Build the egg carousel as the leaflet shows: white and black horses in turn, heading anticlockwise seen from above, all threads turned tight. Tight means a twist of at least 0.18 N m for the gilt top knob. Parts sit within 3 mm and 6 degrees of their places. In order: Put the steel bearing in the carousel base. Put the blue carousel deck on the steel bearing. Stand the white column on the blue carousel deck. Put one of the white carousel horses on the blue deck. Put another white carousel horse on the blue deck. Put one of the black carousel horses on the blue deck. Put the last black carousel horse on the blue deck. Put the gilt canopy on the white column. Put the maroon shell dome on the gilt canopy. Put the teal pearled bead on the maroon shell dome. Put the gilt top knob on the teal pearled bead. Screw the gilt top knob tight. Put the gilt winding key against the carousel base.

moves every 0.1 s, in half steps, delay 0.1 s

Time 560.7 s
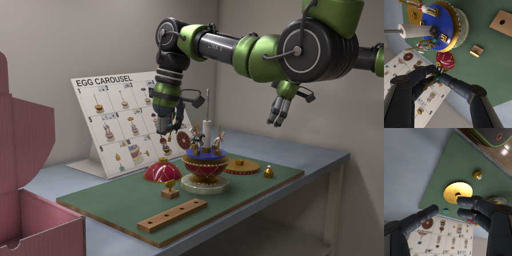C513 R555572581466594502493500400030t500476630i512523631m488523631e638512506 L480563524496582558473554421005t500493636i512470647m488472647e547510443

L452438601529438503500t500491495
L454436601531434501500t500491495m500504500
L458434598532430499500m500508499
L463434593534424496500t500496497i500505499m500511498
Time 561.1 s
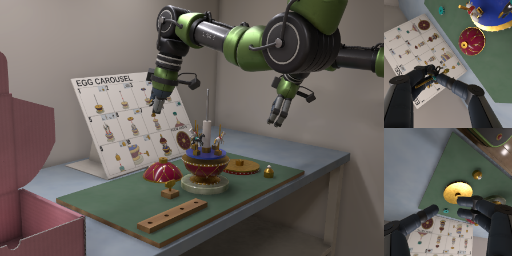C513 R555572581466594502493500400030t500476630i512523631m488523631e638512506 L471552542471571565501568427003t500488634i512467647m488468647e541508452

L474438586533420492500
L482444576533418488500
L495456564532418484500
L505466552529418481500
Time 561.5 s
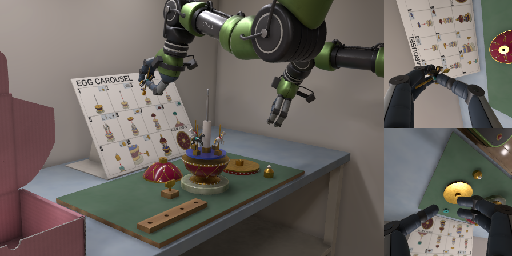C513 R555572581466594502493500400030t500476630i512523631m488523631e638512506 L467543555448562559532578446003t500489634i512467647m488469647e539505459

L519480537527418477500
L531492527522418476500
L545504515520418474500
L558514506516418473500
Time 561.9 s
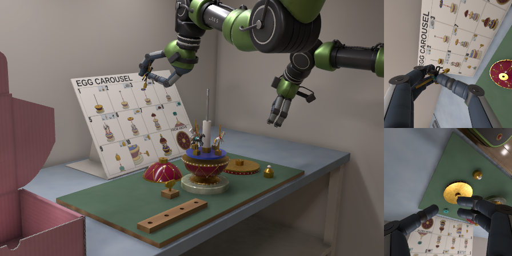C513 R555572582466594502493500400030t500476630i512523631m488523631e639512506 L471540562431563535563577486003t500489634i512467647m488469647e539500469

L570526496513416469500
L581534488509416468500
L594544478505418469500
L603548470501420469500
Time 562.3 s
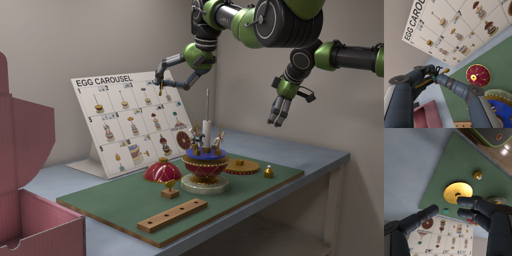C513 R555572582466594502493500400030t500476630i512523631m488523631e639512506 L484546560433574504573564524003t500489634i512467647m488469647e542499474

L607550464497422470500
L609550461493426473500
L611550459491430473500
L606550458490436475500
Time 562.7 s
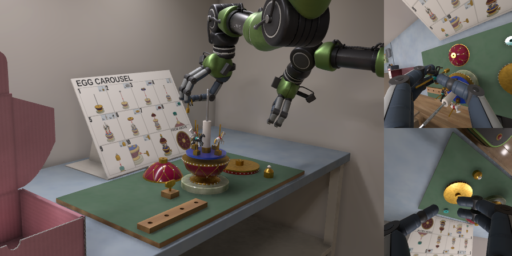C513 R555572582466594502493500400030t500476630i512523631m488523631e639512506 L500554555448583479566555551003t500489634i512467647m488469647e544498475

L588548459489446482500
L565546463492460487500
L531542468495476493500
L508538474
